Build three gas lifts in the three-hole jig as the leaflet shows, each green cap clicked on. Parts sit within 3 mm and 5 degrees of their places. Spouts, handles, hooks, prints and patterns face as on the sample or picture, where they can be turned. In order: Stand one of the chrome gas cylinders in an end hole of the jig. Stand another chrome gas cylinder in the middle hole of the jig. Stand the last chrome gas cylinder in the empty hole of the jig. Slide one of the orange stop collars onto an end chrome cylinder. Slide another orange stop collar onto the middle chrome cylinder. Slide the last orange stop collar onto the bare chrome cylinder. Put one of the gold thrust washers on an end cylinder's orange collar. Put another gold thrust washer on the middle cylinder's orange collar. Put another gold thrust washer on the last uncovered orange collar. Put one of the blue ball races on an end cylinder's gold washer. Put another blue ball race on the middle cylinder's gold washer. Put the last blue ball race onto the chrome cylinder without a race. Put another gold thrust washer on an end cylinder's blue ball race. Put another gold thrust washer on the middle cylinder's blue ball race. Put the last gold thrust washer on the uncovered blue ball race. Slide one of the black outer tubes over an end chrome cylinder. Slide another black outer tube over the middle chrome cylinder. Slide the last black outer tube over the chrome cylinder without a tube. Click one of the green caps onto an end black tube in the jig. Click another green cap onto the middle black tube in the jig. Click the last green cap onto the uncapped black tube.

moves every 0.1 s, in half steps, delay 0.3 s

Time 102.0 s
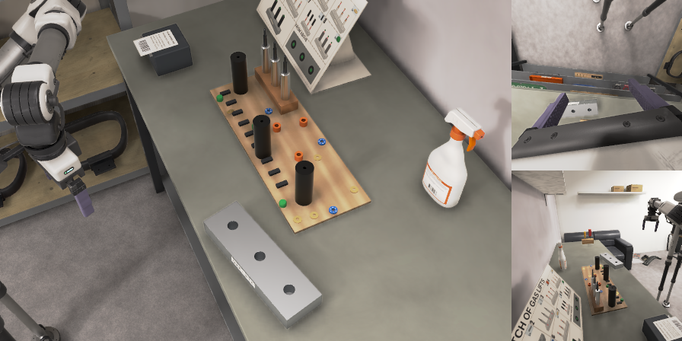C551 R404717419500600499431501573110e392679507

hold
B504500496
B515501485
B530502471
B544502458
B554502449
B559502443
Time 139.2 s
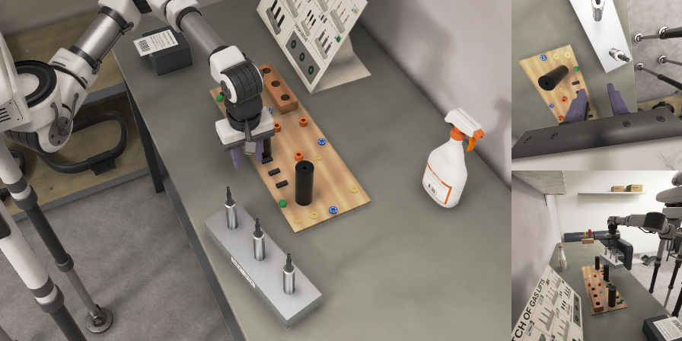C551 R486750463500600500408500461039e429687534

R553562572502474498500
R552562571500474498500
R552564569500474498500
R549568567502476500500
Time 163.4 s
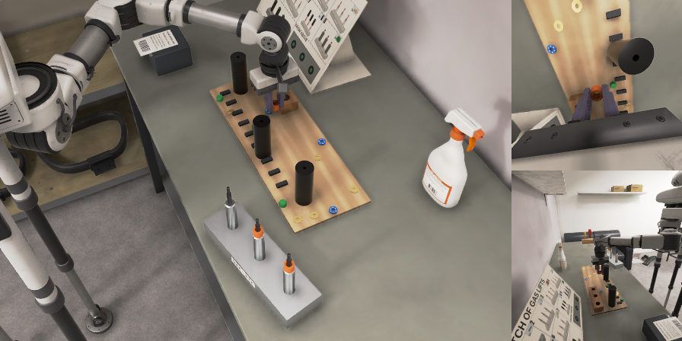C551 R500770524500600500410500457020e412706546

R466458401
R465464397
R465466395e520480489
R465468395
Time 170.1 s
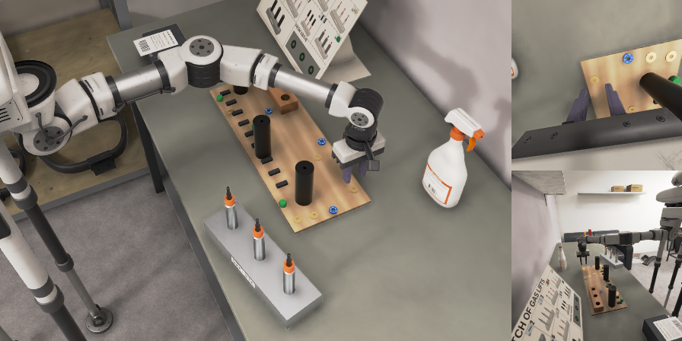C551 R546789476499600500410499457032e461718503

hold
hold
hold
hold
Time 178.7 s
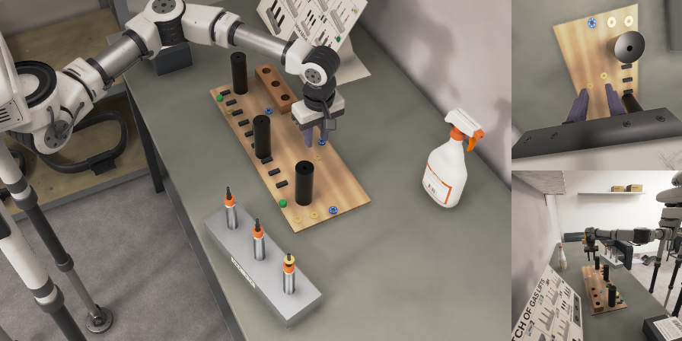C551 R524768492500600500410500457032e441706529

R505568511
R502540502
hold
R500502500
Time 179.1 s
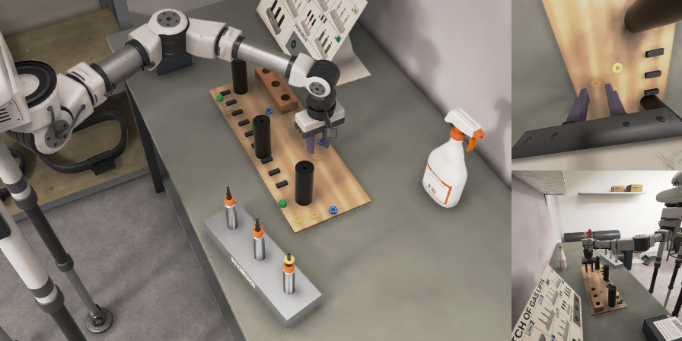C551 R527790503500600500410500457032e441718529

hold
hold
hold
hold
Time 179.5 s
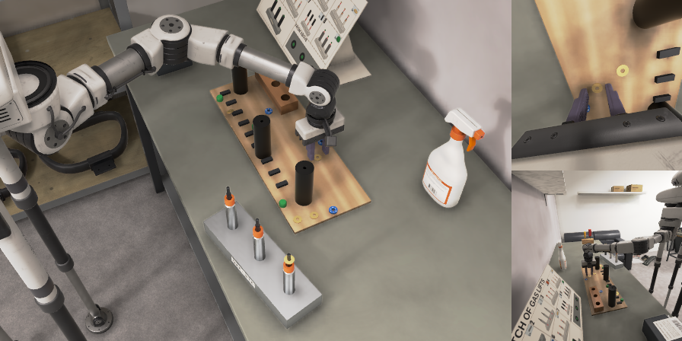C551 R527793503500600500410500457032e441719529

hold
R500508498
R500516498e502518498
R500516498e502518498
R500510500e498506500
R498506500
hold
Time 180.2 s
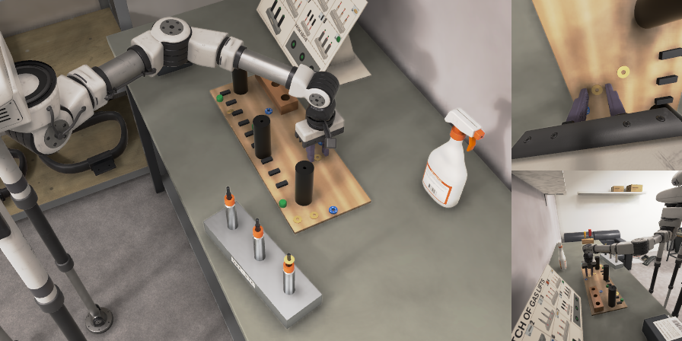C551 R527795502500600500410500457032e441720529

hold
R500500500
R500500500500500500483
hold
hold
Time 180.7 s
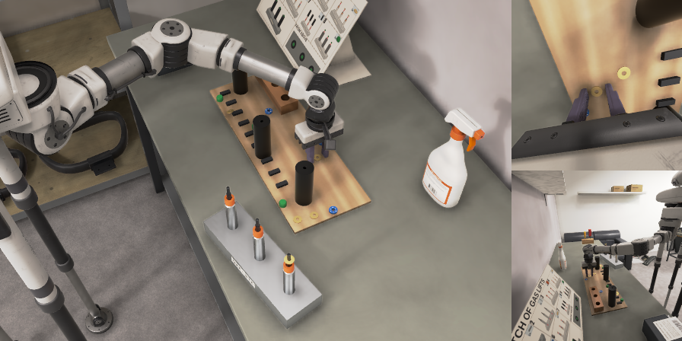C551 R526796502500600500410500457032e441721529

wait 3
R500498500500500500494
R500482500
R499462496
R495434489
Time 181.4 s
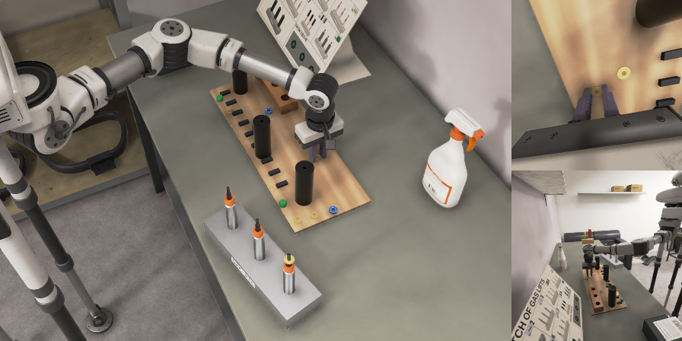C551 R526796502500600500410500457020e441721529

R489414480
R482406465500504500500
R473410451500506502500
R468418437500508502500
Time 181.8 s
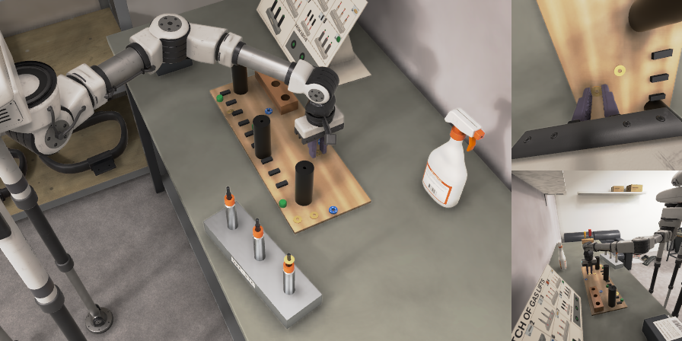C551 R526786501501600500410501457020e440714530

R466424430498510500500
R463434422498510500500
R460440419500512502500
R457448413500514502500
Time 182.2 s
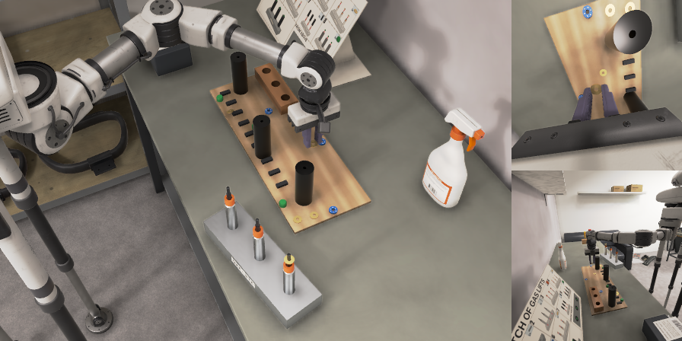C551 R521769491500600501408501461019e439706531

R456452411500512500500
R456458411498512500500
R456460409498514502500
R453462408500514502500
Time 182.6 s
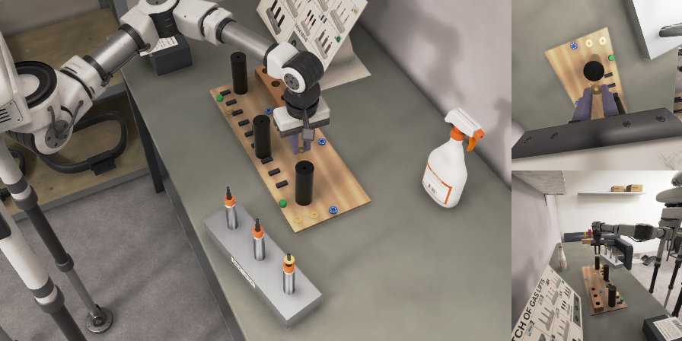C551 R512756474500600501405500469019e440699529

R453464408500514500500
R453468408500514500500e531486463
R455472407500514500500
R456480409498512500500
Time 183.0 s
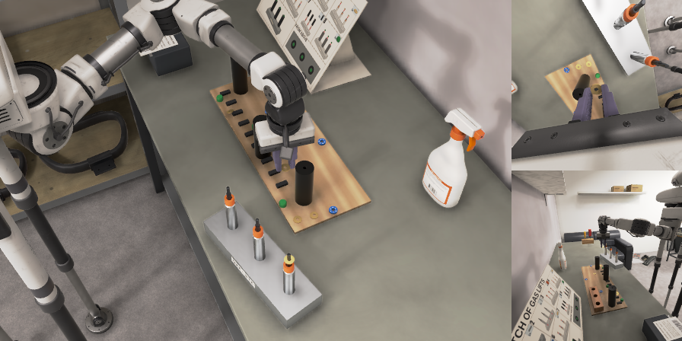C551 R502746452500600501402500480019e445692521

R459490415498510500500
R471508441
R485524468
R495520489
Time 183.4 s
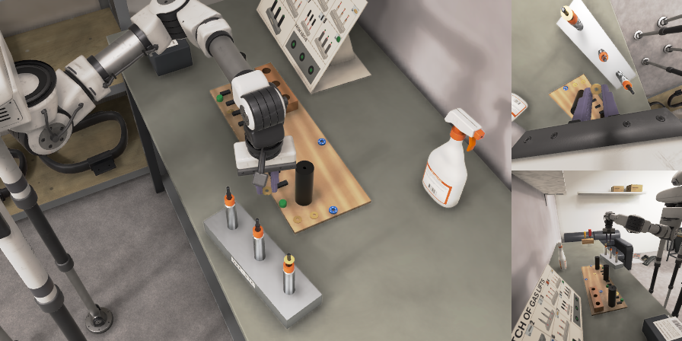C551 R492741432500600500401500489019e452689512

hold
hold
hold
hold
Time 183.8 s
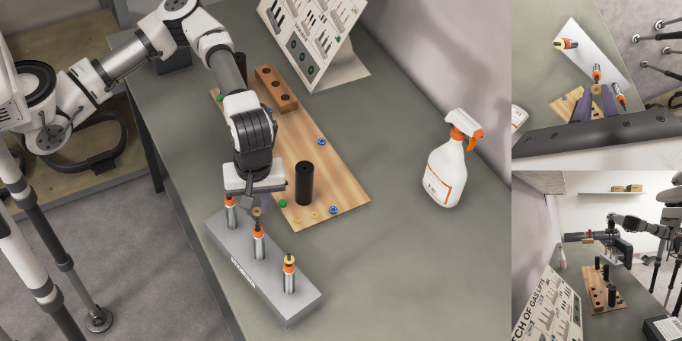C551 R489744426500600500400500490019e454690510

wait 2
R499518504
R499534506
R499540504
R500536502
R500532500
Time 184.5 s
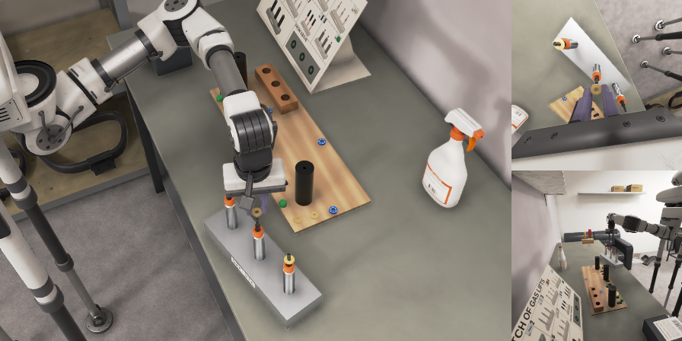C551 R489746426500600500400500490019e454692511

R500526500
R500522500
R500518500
R500510500
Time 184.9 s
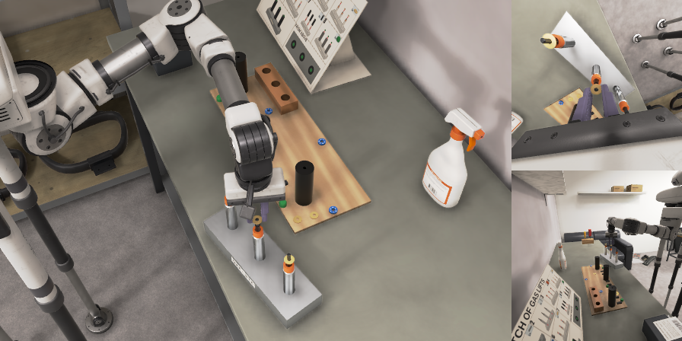C551 R489754427500600500400500490019e455695511

hold
hold
R500502500500502500513
hold
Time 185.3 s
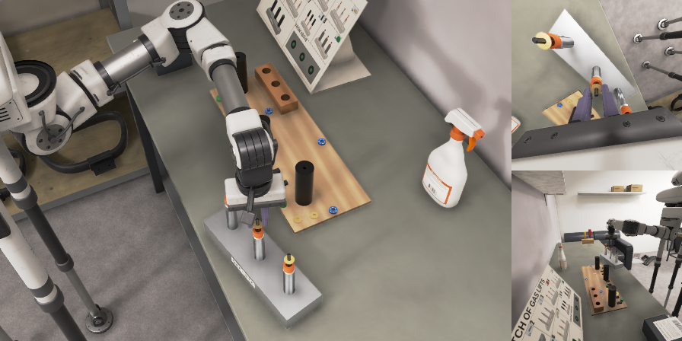C551 R489757427500600500400500490019e455696511

hold
hold
hold
hold
R500490500
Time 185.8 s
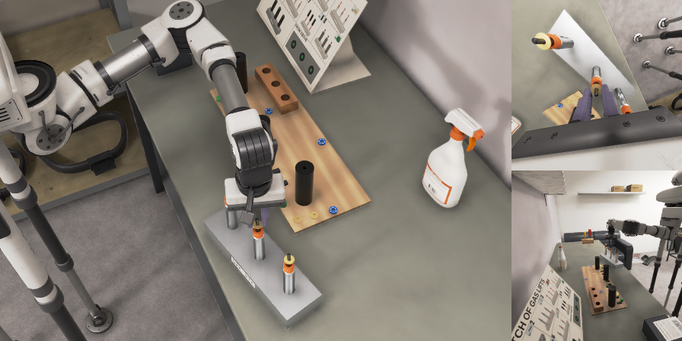C551 R489757427500600500400500491029e455696511

R500472500
R499460515
R500458539500502500500
R502474567500510502500
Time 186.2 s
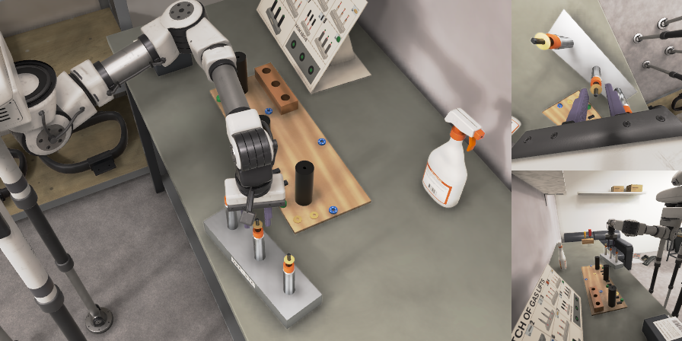C551 R489756427500600500400500491032e455696511

R504502591500520502500
R506524603500526500500
R508536605500528500500
R514542601500528500500
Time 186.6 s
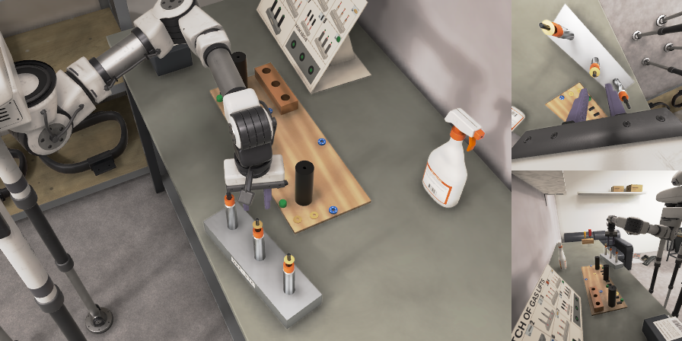C551 R489749437500600500400500496032e447694520

R520546600500526500500
R527548596500526500500
R533548593502528500500
R542552589502526500500
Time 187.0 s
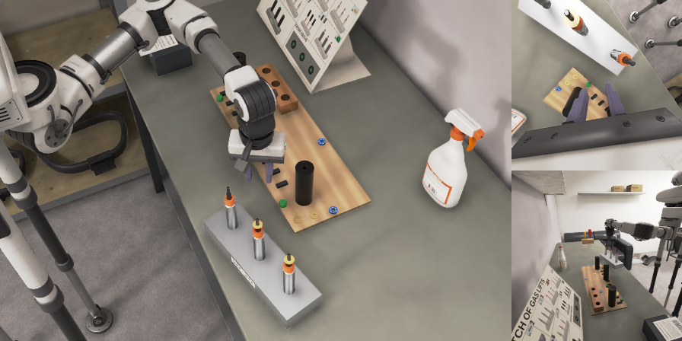C551 R491757459500600500401500517032e435701533

R552554581500526500500
R560560571500526500500
R566566559500524500500
R567572543502518500500
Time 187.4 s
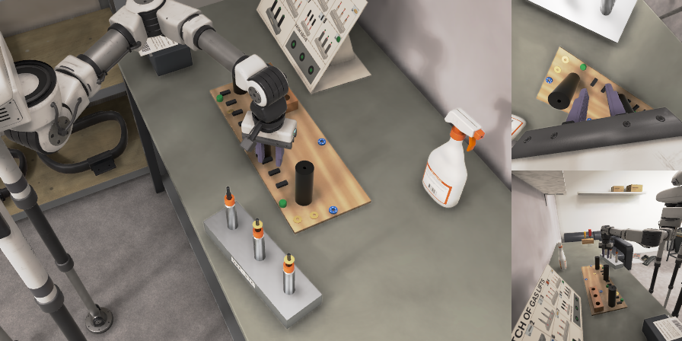C551 R499768479500600500406500535032e430708538

R563578527502512500500
R548574514
R526560505500502498500e514538487
R508536500500502498500
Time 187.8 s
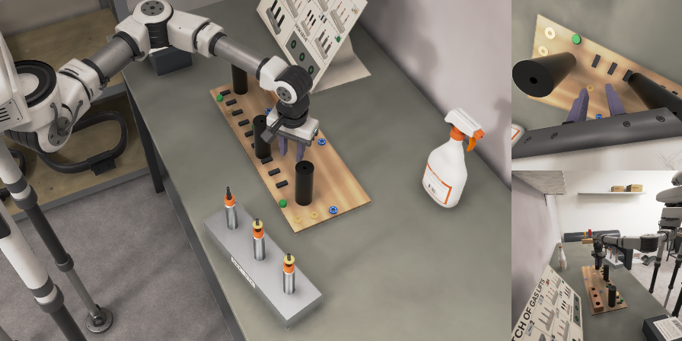C551 R513782491499600500413499549032e435716534

R502514498
R502502498
hold
hold
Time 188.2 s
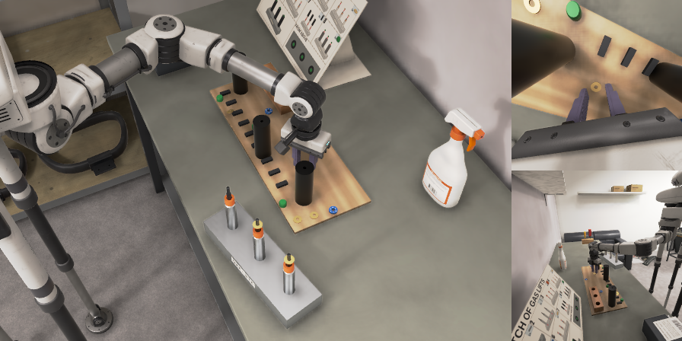C551 R517793492500600500414500551032e437721532

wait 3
R500508498
R500516498
R500516498
R500510500
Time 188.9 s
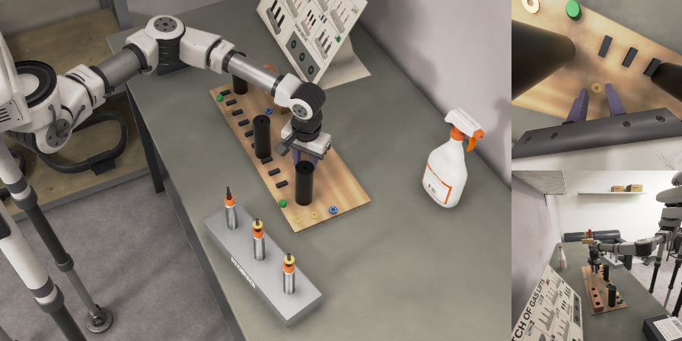C551 R518793492500600500414500551032e437721532

R498506500
hold
hold
R500500500
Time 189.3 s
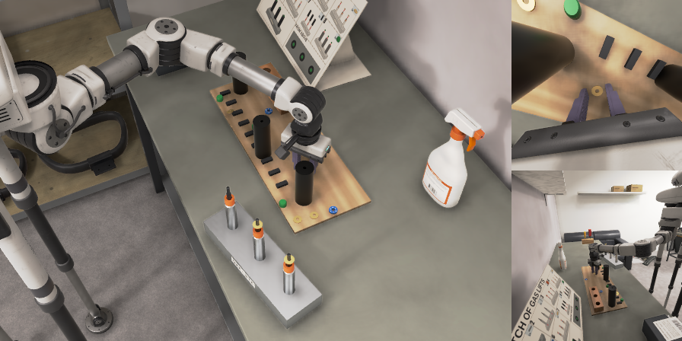C551 R518796492500600500414500551032e437722532

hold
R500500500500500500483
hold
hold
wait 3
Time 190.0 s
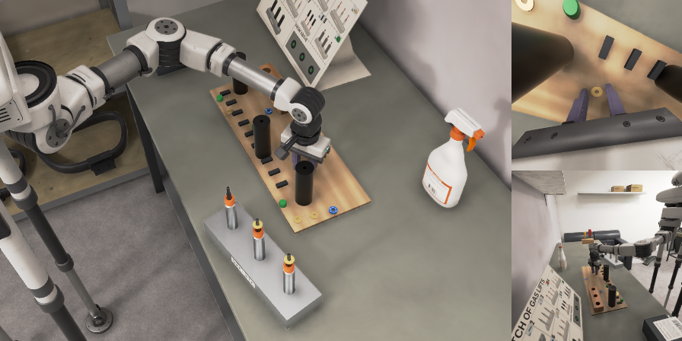C551 R517796492500600500414500551020e437722532

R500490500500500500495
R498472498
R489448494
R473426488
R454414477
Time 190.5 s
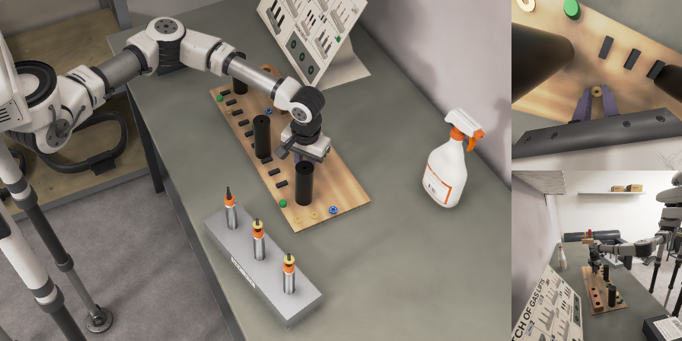C551 R517794492500600500414500551020e437721532

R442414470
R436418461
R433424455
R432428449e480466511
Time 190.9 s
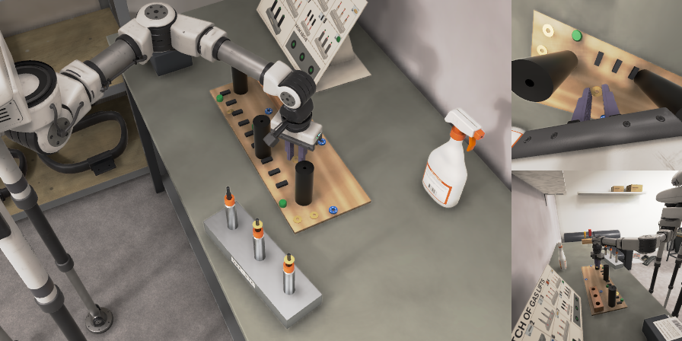C551 R509777487501600500414501551020e432712536

R432430443e487468505
R435432436e496468499
R436436432
R441438427500500502500
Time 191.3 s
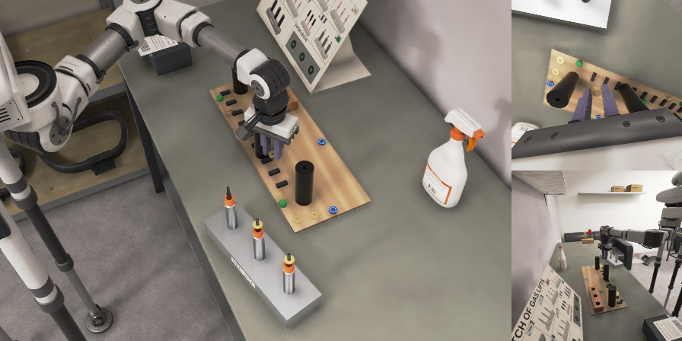C551 R494761477501600500414501551020e428704539

R445440424
R450448421
R456458420
R465478432
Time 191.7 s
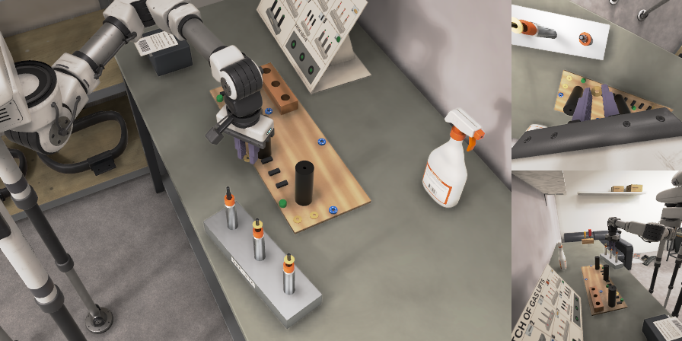C551 R482747461500600501414500551020e430695536

R478506456
R491518479
R499512494
hold
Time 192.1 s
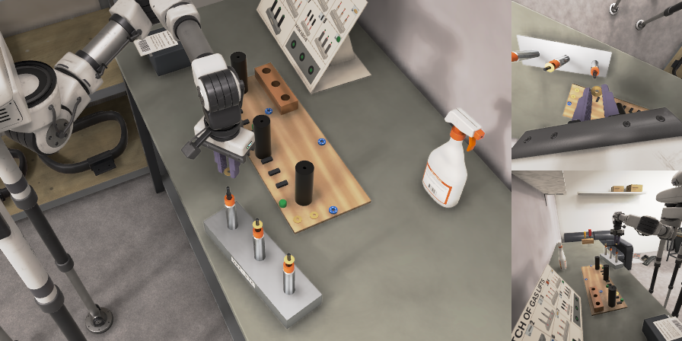C551 R474743447500600501414500551020e436691530

hold
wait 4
R500518498
R500534498
R500538498
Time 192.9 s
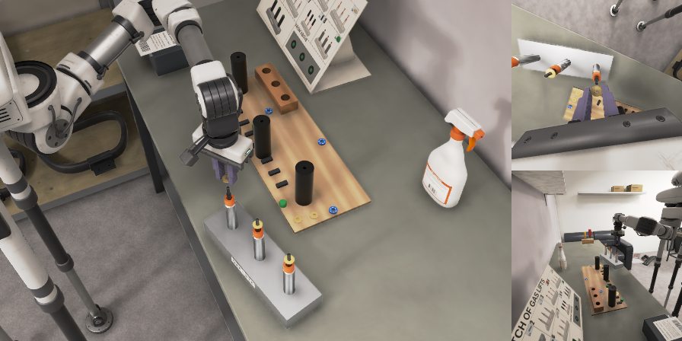C551 R474744447500600500414500551020e437691529

R500534500
R500530500
R500528500
R500524500
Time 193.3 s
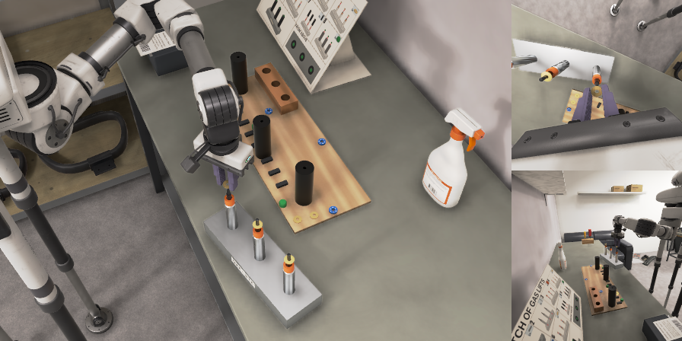C551 R474750446500600500414500551020e438694529

R500518500
R498508500
hold
R500502500
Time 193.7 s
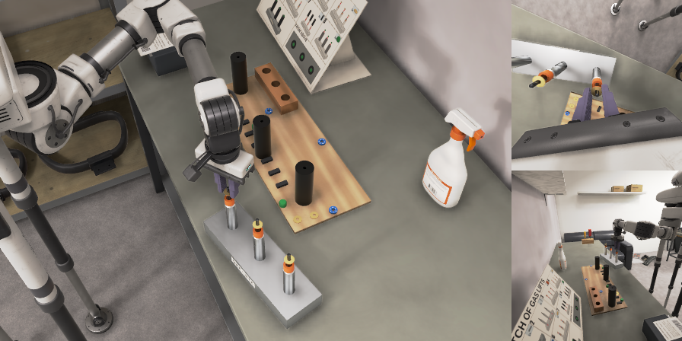C551 R474756446500600500414500551020e438697530

hold
R500502500500500500512
hold
hold
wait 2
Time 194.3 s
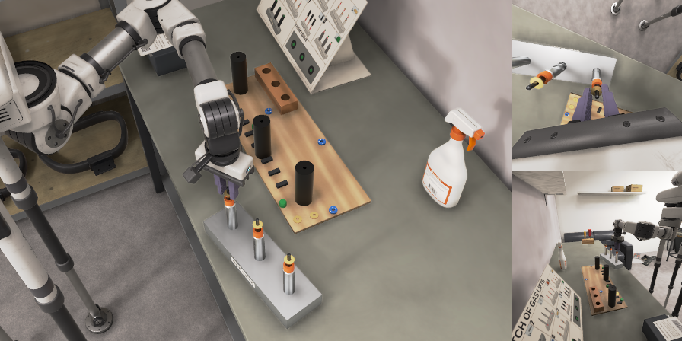C551 R474757446500600500414500551020e438697530

hold
R500496500
R500482500
R503466503
R516456519
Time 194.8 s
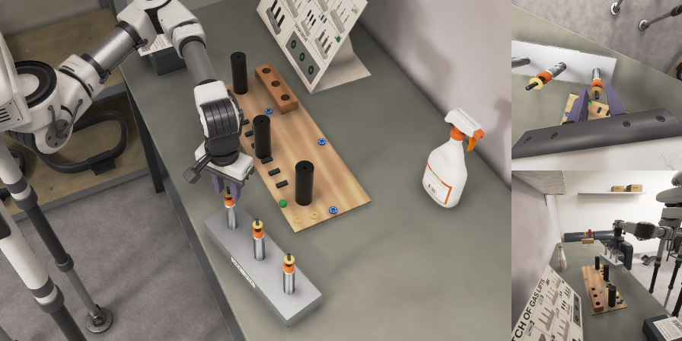C551 R474757446500600500414500551032e438697530

R530456536
R550478559
R563504574
R567524582
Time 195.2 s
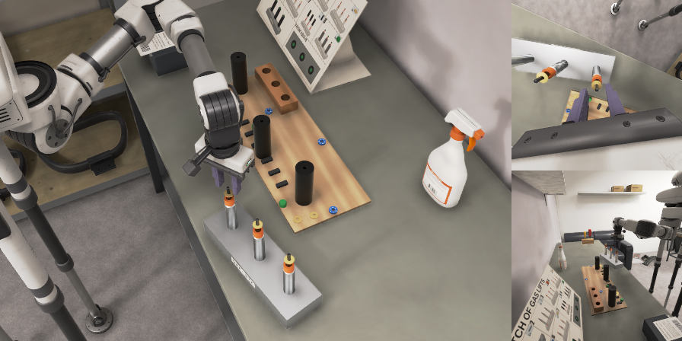C551 R476749449500600500414500551032e436694531

R566532580
R566538580
R564542578
R564546578
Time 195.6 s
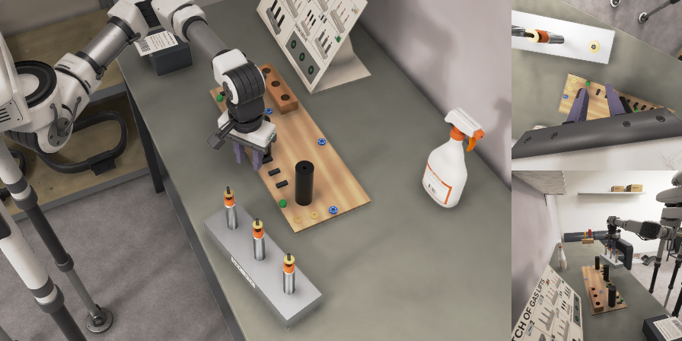C551 R489751465500600500414500551032e431698535

R564546576
R563548574
R563550574
R563554574
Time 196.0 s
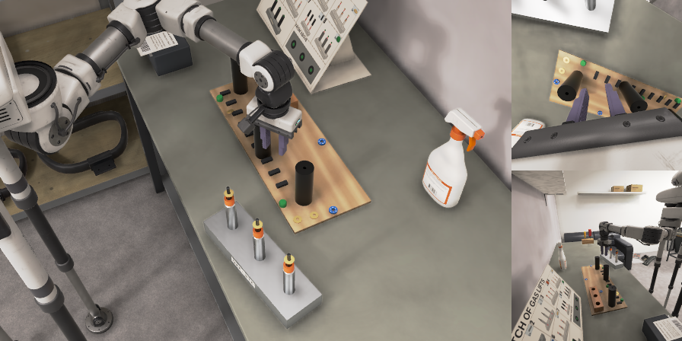C551 R502760482499600500414500551032e431704537

R563554572
R560558571
R558562569
R554568560
